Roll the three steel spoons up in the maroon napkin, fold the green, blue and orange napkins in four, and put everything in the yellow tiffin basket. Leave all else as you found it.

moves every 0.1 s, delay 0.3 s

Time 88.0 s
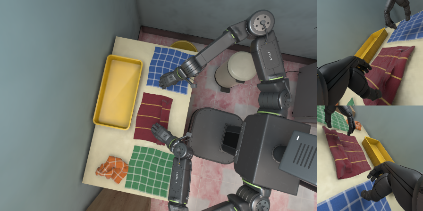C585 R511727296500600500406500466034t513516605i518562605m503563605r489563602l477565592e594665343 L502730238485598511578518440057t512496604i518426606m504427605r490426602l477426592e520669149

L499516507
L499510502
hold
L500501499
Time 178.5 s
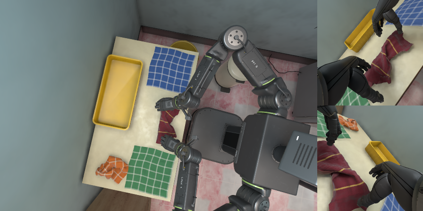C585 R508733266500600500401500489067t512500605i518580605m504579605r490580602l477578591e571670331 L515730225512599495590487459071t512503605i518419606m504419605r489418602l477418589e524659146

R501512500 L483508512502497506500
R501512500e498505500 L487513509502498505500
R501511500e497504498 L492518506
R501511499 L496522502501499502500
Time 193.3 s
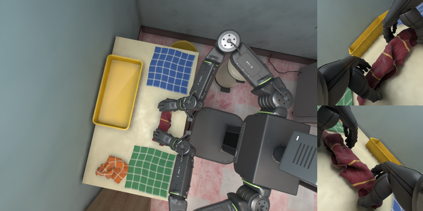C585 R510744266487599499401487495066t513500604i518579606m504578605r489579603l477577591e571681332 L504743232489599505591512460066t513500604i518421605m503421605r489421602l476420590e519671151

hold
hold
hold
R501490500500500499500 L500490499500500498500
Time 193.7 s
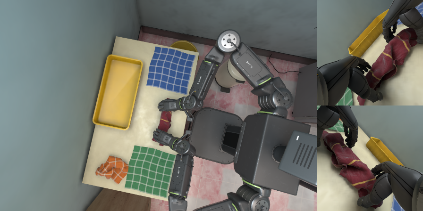C585 R510745266489599499401489495066t513500604i518579606m504578605r489579603l477577591e571681332 L504743232490599504591511460066t513500604i518421605m503421605r489421602l476420590e519671152

R501481500500500498500 L500482498499500497500e504484497
R501473501500499497500 L500475497499501496500
R501471502500499496500e504478501 L500473495498501496500
R501471504500498495500e506477502 L498473493498502496500
R501471505500498495500e506478501 L497473491498503496500
R502472505501498495500 L497474490498503496500
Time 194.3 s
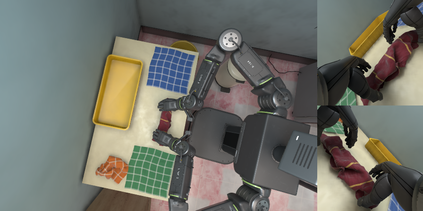C585 R510740266491600499401491495066t513500604i518579606m504578605r489579603l477577591e572678333 L504739231493600503591508460066t513500604i518421605m503421605r489421602l476420590e520667150

R503473505501498495500 L498475490498504496500
R502480504 L499482493
R502489502500499498500
hold
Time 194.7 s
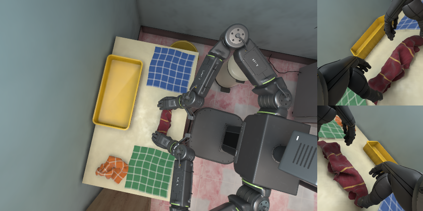C585 R510731268496600499400496492066t513500604i518579606m504578605r489579603l477577591e574671333 L504731229497600501590503457066t513500604i518421605m503421605r489421602l476420590e523661146

R501499500
L501499500
hold
B500503500
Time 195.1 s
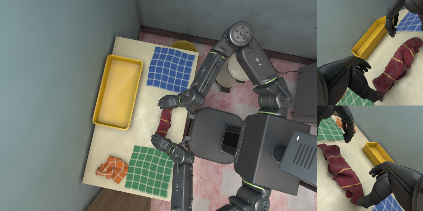C585 R511726268499600500400499491066t513500604i518579606m504578605r489579603l477577591e575668334 L503726227500600500589500455066t513500604i518421605m503421605r489421602l476420590e525659143

B500511500
B499523500
B499536500
B499548500
B499557500
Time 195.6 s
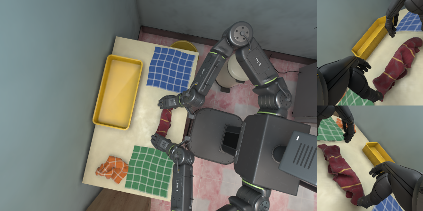C585 R511726268499600500400499491066t513500604i518579606m504578605r489579603l477577591e575668332 L503726227500600500589500455066t513500604i518421605m503421605r489421602l476420590e524659142

B498563500
B498566500
B498568500
B498566500
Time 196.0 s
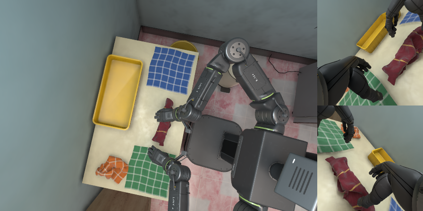C585 R507726253499600500400499491066t513500604i518579606m504578605r489579603l477577591e570668314 L499726211500600500589500455066t513500604i518421605m503421605r489421602l476420590e520659124

B498562500
B498556500
B499548500
B499537500
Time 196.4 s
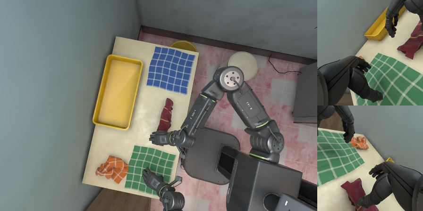C585 R501726226499600500400499491066t513500604i518579606m504578605r489579603l477577591e565668288 L493726184500600500589500455066t513500604i518421605m503421605r489421602l476420590e514659097

B499524500
B500511500
hold
hold
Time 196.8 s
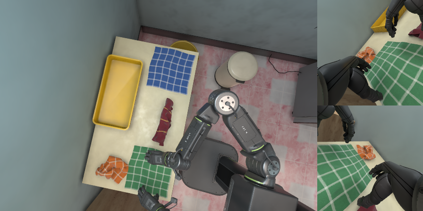C585 R495726202500600500400500491066t513500604i518579606m504578605r489579603l477577591e560668268 L487726160500600501589500455066t513500604i518421605m503421605r489421602l476420590e509659078

hold
hold
hold
hold
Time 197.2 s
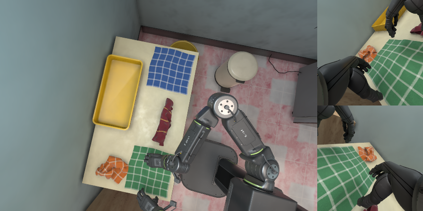C585 R495726200499600500400499491066t513500604i518579606m504578605r489579603l477577591e559668265 L487726159500600500589500455066t513500604i518421605m503421605r489421602l476420590e508659075

hold
R500503500500502500500t500504500m500498500r500499500l500499500 L500503501500499500500t500497500i500503500m500501500r500501500l501501501
R499506499500504501500t500505500i500497499m500495500r500496500 L498506501500497501500t500495500i500506500m500505500r500504500l501504501
R497511499500507501500 L496511501500495501500
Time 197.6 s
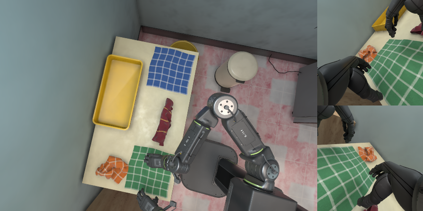C585 R495726200499600500400499491066t513500604i518579606m504578605r489579603l477577591e559668265 L487726158500600500589500455066t513500604i518421605m503421605r489421602l476420590e508659075

R496515499500509501500i500496499r500497500 L495515502501493501500t500495501m500501500r500504500l500502501
R495517499500510501500i500497500 L494517502501493501500t500499500m500501500r500502500
R495518500500510501500 L494518503501492501500
R495518499500510502500 L495518502500493501500
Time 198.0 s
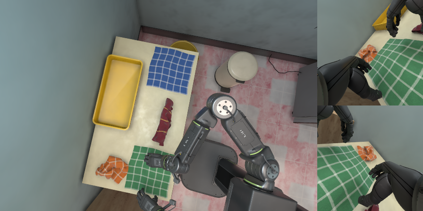C585 R494728200499600500400499495059t513504604i518576605m504574605r489576603l478573592e558669264 L486728159499600500590501457058t513496604i518426605m503425605r489424602l477424591e508660076

R496518499500510502500 L495518502500493502500
R496518499500509501500 L495518502500493502500
R497519499500508501500 L495518502501494501500e495509512
R498519500501506501500e491509493 L497519502501495501500e495510510
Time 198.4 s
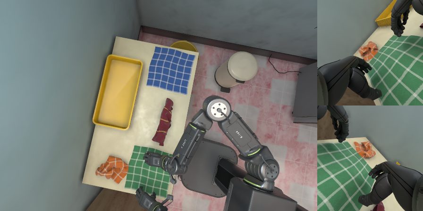C585 R492734200498600500400498506056t513505604i518573605m504574605r490575603l478573592e554672262 L484734159499600501594502465056t513495604i518427605m503426605r489426602l477424591e505663079

R499519500 L498519501
R500517500 L500518500
R500515499500501500500 L501515500
R501512499 L501512500
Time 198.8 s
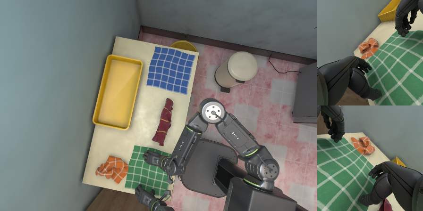C585 R491740200497600500401497515056t513505604i518573605m504574605r490575603l478573592e551676260 L482740160497600501596503471056t513495604i518427605m503426605r489426602l477424592e504667083

R501508500 L501509500
R501505500
hold
hold
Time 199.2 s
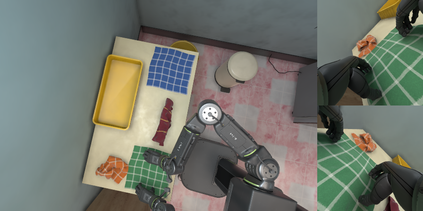C585 R490745200497600501402496517056t513505604i518573605m504574605r490575603l478573592e550679259 L482745160497600501596504472056t513495604i518427605m503426605r489426602l477424592e503670084

Rt500500501
hold
hold
Rt500505500i500494500m500495500r500496500l499498500 Lt500494501i500506501m500505500r500505500l500505500
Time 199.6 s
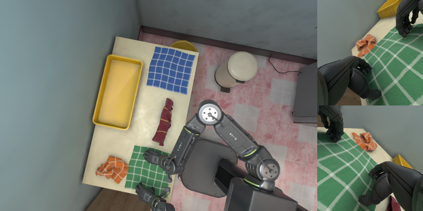C585 R491746199497600501402497517056t513505604i518573605m504574605r490575603l478573592e550679259 L482746160497600501596503472055t513495604i518427605m503426605r489426602l477424592e502671084

Rt500504500l499498500
Rt500504500i500495500m500495500r500496500l499499499 Lt500494500i500505500m500505500r500505500l500504500
Rt500505500i500495500m500495500r500495500l499501499 Lt500496500i500505500m500505500r500505500l500504500
Ri500495500m500495500r500495500l499502498 Li500505500m500505500r500505500l500505500
Rt500505500i500495500m500495500r500495500l499504498 Lt500495500i500505500m500505500r500505500
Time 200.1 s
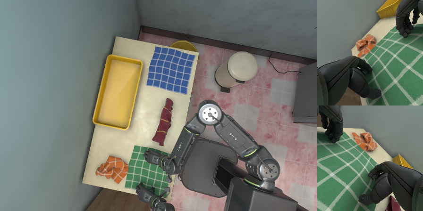C585 R491746199497600500402497517050t513506604i518568605m504569605r490571603l478569593e550679259 L482746160497600501596503472049t512493605i518432606m503430606r489430602l477429592e502671084

Rt500505500i500496500m500495500r500495500l499507498 Li500506500m500506500r500505500l500504500
Rt500506500i500496500m500495500r500494500 Li500506500m500506500r500505500l500505500
Ri500496500m500495500r500494500 Lt500494500i500506500m500506500r500506500l500505500
Rt500506500i500496500m500495500r500494500 Li500506500m500506500r500506500l500505500
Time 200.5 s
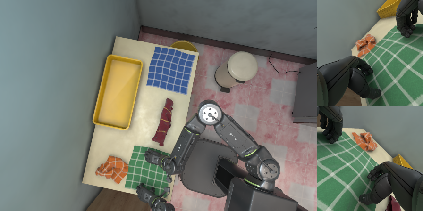C585 R491746199497600500402497517043t513507604i517562605m504563605r490565603l477571592e550679259 L482746160497600501596503472043t512493604i518438606m503436606r489436602l477434592e502671084

Rt500506500i500496500m500495500r500494500 Li500506500m500506500r500506500l500505500
Rt500506500i500496500m500495500r500494500 Lt500493500i500506500m500506500r500506500l500505500
Rt500506500i500496500m500495500r500494500 Li500506500m500506500r500506500l500505500
Rt500506500i500496500m500495500r500494500 Lt501493500i500507500m500506500r500506500l500505500
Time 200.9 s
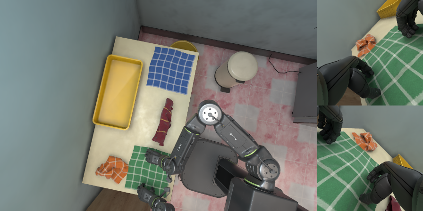C585 R491746199497600500402497517036t512508604i517557605m504557605r490558603l476576591e550679259 L482746160497600501596503472034t512492604i518445606m503444606r489443602l477441592e502671084

Rt500506500i500496500m500495500r500494499 Lt501492500i500507499m500506499r500506500l500505500
Rt500507500i500496500m500495500r500494499 Lt501492500i500507499m500506499r500506500l500505500
Ri500495500m500495500r500494500 Lt500492500i500506499m500506500r500506500l500505500
Rt501507500i500495500m500495500 Lt500491500i500505499r500506499l500505500
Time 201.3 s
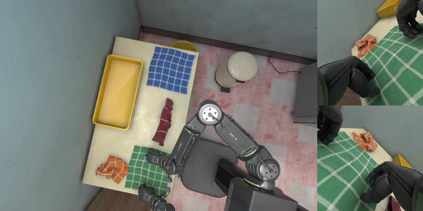C585 R491746199497600500402497517029t512511604i517553605m504551605r490550603l476576591e550679259 L482746160497600501596503472024t512489604i518453606m503451606r489451603l477447592e502671084

Rt501507500i500495500m500495500r500495500 Lt500491500i500504499m500505500r500506499l500506500
Rt501507500i500495500m500495500r500494500 Lt500491500m500505500l500506500
Rt501507500i500495500m500495500 Lt501490500r500503500l501506500
Rt500508500i500495499m500495500 Lt501490500
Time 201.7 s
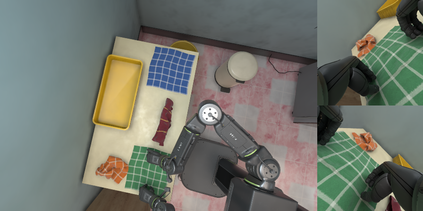C585 R491746199497600500402497517019t512514604i517547605m504545605r490544602l476576591e550679259 L482746160497600501596503472011t512483605i518460605m503458606r489458602l476453592e502671084

Rt500508500i500494499 Lt501490500
Rt500508500 Lt501490499
Rt501508499 Lt500491499
Rt501509500 Lt500491499
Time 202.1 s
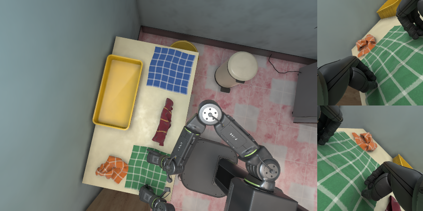C585 R491746199497600500402497517009t512519605i518541605m504539606r490539602l476576591e550679259 L482746160497600501596503472000t512475605i518462604m503462606r489462602l477460592e502671084

Rt500508500
Rt500507500 Lt501492499
Rt500509500 Lt501491499i499502499
Rt500509499 Lt502484495i498508497m501504498
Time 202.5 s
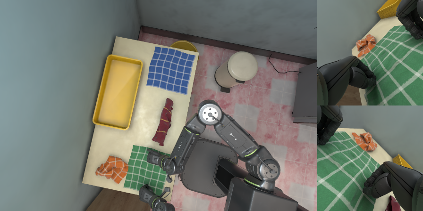C585 R491746199497600501402497517000t512525605i517537603m504537606r490538602l476576591e550679259 L482746160497600501596503472000t512469605i518461605m503462606r489462602l477460592e502671084

Rt501510499 Lt503474488i497513494m501506496
Rt501512498 Lt505467482i497518491m501508495
Rt502517494i499495498m500497498l500498500 Lt505470483m501508495
Rt503527488i498489495m500494496l500498501
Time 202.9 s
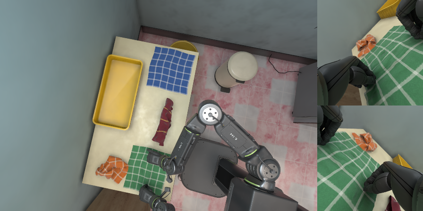C585 R491746199497600500402497517000t512530606i518538604m504538606r490538602l476576591e550679259 L482746160497600501596504472000t511464605i518459605m504462606r489462602l477460592e502671084

Rt505534482i498484492m501491495l500497501 Lt505474485
Rm502492495 Lm501507496
Rt506529484i497485492l501500500 Li497515492
Rt506527485l500501500
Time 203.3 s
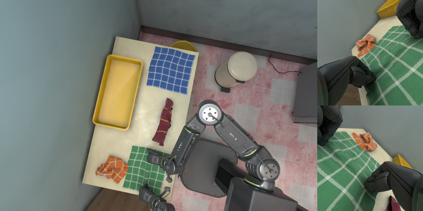C585 R491746199497600501402497517000t511536605i518538604m502537605r490538602l476574592e550679259 L482746160497600501596504472000t512459604i518462604m503463604r489462602l477460592e502671084

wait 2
R501497500 L501497500
R501492500 L501492500
R501487500 L501487500
R502485500 L501485499
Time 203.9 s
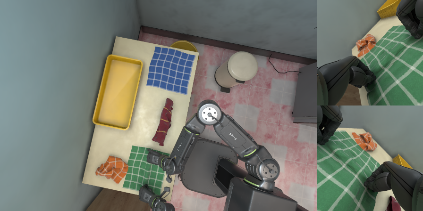C585 R490746200496600501402496517000t511539604i518537604m502537605r490538602l476574592e550679259 L482746160496600501596504473000t512459603i518461605m504463604r489462602l477460592e502671084

R502488499 L501488499
hold
Lt501504501i499498501m500495501r500496500l500496500
Rt502497501i500504501m501504500r500504500l501502499
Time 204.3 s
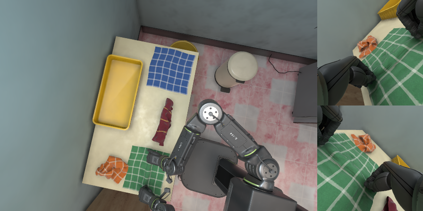C585 R491743200497600501402497517000t511540604i518537604m502538605r490538602l476574592e550678259 L482743160497600501596504473000t512459603i518461605m504463604r489462602l477460592e503670083

hold
Rt501497500i500503501l500502499 Lt500498499i500504499m499498501
Rt501503499i500498500m500500499 Lt500499499i500504499m499497501
Rt501502499m500499500 Lt500502500i500502500
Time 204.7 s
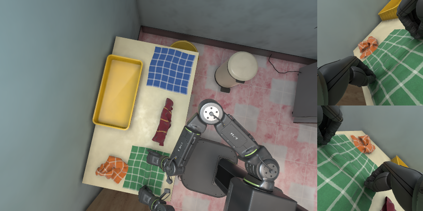C585 R491742199497600501402497517000t511539604i518539605m502539605r490539602l477574592e551677260 L482742160497600501596504472000t512460603i518456606m504462604r489459602l477458592e503669083

Rm500500501 Lt500504500m499497502
Rt500499500i500499500 Lt500503500i500501500
Ri500501500m500501500 Lt499502500m499497502
Lt499501500
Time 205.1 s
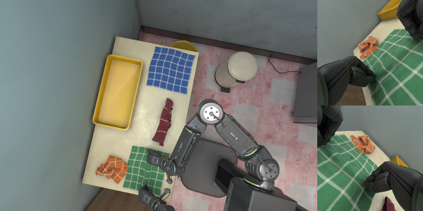C585 R491742199497600501402497517000t511538604i519542605m503541605r490542602l477573592e551677260 L482742160497600501596504472000t512460603i519457606m503461604r489458602l477456592e503669083

Rt500502499i500499500
Rt500503499 Lt499500499
R500499500t500501499i500499500m500501500r500502500 L501499500t499502500i501500500m499495502r500498500l499499500
R499498500t500490501i500508501m499509501r499510501l501499500 L500498500t499512502i501491502m499487503r500491501l498491501
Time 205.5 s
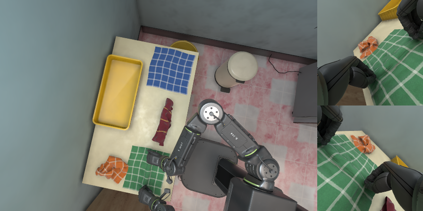C585 R491742199497600501402497517000t511537604i519543606m503541605r490542602l477573592e551677260 L482742160497600501596504472000t512461602i519457606m503462604r489458602l477456592e503669083

R498496501t500477501i501519501m498520502r499519502l501495501 L498496501500500499500t498526502i501478503m497476504r500483501l498481501
R496495501500500499500t500473501i500524500m500525501r499523500l500497500 L496495501t499530501i501477501m500474501r500480500l500478500
R495494501t500480500i500518499m501517499r500515500l500501499 L494494501499500499500i499482498r500481499
R494494501499500498500i499511498m501509498r501507499l499504498 L494494502499500499500t501510499i498490498m502491498l501490499
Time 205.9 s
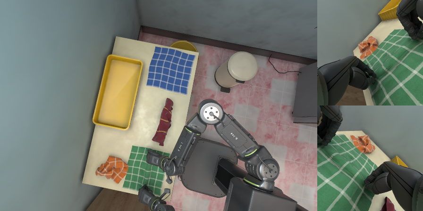C585 R490741200497600501402497517000t512533604i519546607m502547606r489548603l477571593e551677260 L482742160497600501596504472001t511467603i520452607m502453606r489453603l476451593e503669083

R493494501i499504499r501504499l499504498 L493494502t501503500i498496498l501495499e500494504
R493496501l499504498 L493496502500500499500t501500500
R493499501t501500500i499500499m501501500l499503498 L493499502t501499501
R495503501m501500500r500501500l499503498 L494503501
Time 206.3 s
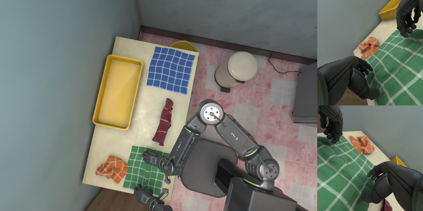C585 R488740200498600500402498517045t512510604i519568606m503568605r489566603l478568594e550676259 L480740161498600500596502472048t511492603i519430607m502432606r489431602l476431592e503668083

R497506501i499500500l499503498 L496506501
R499508500l499503498e497502497 L498508500i499501500m501500500
R500509500l499503498 L500509500t501499500
R500509500l499503498 L501509500
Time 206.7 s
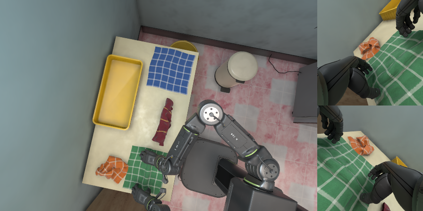C585 R486740200499600500402499517046t512510604i518568605m503569605r490569602l477568593e550676259 L477740161499600500596501472047t512491604i519430606m503431606r489431602l477429592e503667084

R501509500l500503498 L501509500
R501509500l500503498 L501509500
R501508500l499503498 L501508500
R501507500l499503498 L501507500
